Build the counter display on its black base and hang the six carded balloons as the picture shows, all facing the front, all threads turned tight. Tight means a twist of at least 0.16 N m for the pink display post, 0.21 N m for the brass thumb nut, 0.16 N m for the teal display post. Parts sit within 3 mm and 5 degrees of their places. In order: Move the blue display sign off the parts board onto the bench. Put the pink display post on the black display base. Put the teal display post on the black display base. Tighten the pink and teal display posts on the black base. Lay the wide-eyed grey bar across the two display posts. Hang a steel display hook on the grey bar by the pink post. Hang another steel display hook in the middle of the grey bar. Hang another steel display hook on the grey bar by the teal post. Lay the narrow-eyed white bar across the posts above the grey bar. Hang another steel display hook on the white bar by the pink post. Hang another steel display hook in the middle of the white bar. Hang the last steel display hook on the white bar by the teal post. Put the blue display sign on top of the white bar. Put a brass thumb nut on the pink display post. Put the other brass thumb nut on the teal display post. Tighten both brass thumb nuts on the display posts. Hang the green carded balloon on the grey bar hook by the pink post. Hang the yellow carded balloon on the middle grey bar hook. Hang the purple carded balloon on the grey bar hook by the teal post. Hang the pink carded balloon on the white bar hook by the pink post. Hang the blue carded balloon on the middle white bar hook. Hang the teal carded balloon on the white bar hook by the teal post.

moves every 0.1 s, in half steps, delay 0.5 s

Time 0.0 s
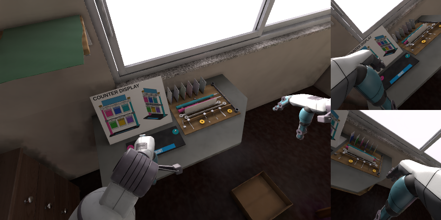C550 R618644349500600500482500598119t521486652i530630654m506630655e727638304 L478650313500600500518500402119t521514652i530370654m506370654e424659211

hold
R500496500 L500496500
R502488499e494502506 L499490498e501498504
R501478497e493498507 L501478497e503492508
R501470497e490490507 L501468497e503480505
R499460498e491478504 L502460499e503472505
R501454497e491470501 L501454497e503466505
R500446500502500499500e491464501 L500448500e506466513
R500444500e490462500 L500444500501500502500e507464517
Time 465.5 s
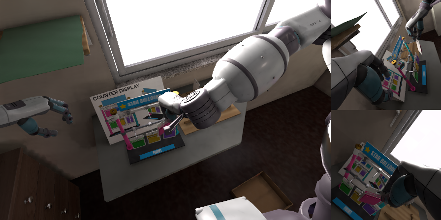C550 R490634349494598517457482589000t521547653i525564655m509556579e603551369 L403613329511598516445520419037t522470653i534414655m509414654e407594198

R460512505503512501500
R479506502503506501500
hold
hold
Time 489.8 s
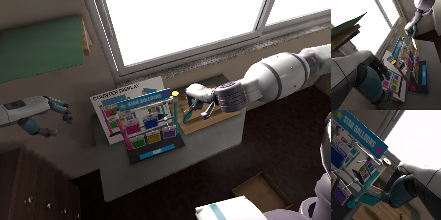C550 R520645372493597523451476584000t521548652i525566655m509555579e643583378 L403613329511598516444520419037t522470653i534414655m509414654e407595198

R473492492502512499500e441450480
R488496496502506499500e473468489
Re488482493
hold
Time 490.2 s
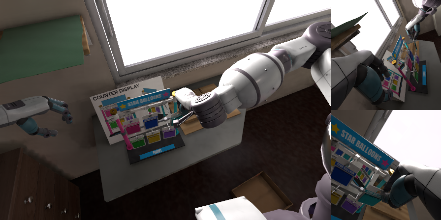C550 R507640363498597525476475594000t521548652i525566655m509555579e613576378 L403613329511598516445520419037t522470653i534414655m509414654e407594198

hold
hold
hold
R497502509503502501500
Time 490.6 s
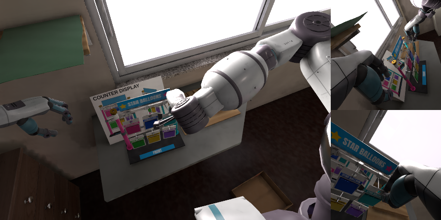C550 R502638361501596527484474595000t521548652i525566655m509555579e606569376 L403613329511598516445520419037t522470653i534414655m509414654e407594198

R495506518506502501500
R491508523
R490506524
R492506520
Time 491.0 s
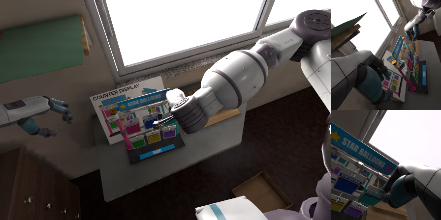C550 R502639361502596527484474595000t521548652i525566655m509555579e605569376 L403613329511598516445520419037t522470653i534414655m509414654e407594198

R496508512t502505499i501495498
R499506506t500502500i500498500
Rt500499500i500501500
hold
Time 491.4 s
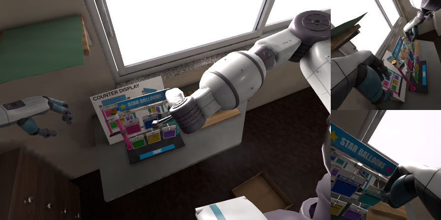C550 R501639365501596529485472595000t521548652i525566655m509555579e605570376 L403613329511598516445520419037t522470653i534414655m509414654e407594198

Ri500500499
R500500500500502500500t500500499i499506501
Rt500499499i499507500
Rt500496499i498513499m500499504
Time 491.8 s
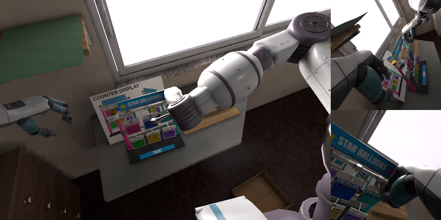C550 R500641367501596529485472595000t521548653i525567656m509555579e605571376 L403613329511598516445520419037t522470653i534414655m509414654e407594198

Rt500495500i499511498m500499508
Rt500497501i499506500m500499508
R500498500i500501501m500500504
R500492500t500501501i500498501m500500503e501490497
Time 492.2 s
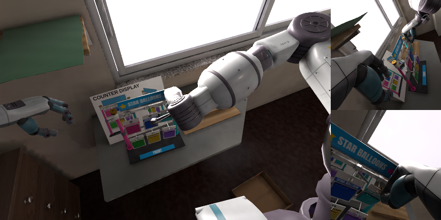C550 R500641367501596529485472595000t521545653i525565655m509555579e605571376 L403613329511598516445520419037t522470653i534414655m509414654e407594198

R501482497m500500503e502484496
R501474497e505482497
R501468494m500500503e508480497
R505468482500498500500m500500503e503476493
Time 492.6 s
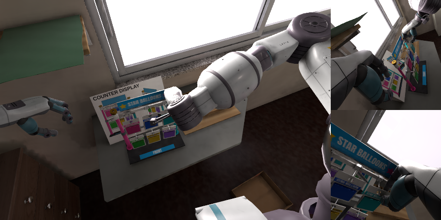C550 R500641367502596529485472595004t521541653i524577655m509554586e605571376 L403613329511598516445520419037t522470653i534414655m509414654e407594198

R509474470499494498500t500499500i500501500e501462487
R504480473500484493500t500497500i499503500m500500502e503460486
R498492482498476487500e509472492
R493498490498468482500i500502500
